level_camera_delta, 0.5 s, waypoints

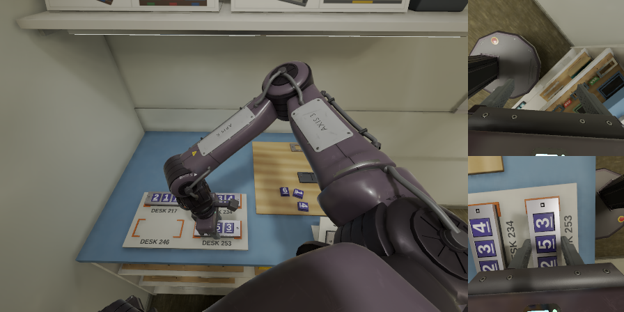R -54 605 259, 22 98 0, -2 0 -100, 51. L -206 610 4, -12 99 0, -62 -7 78, 110. Base. Head -34 46. Camera 640, 0 72 69, 100 0 0

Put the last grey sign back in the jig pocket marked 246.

R500495501500500500515 L500500500
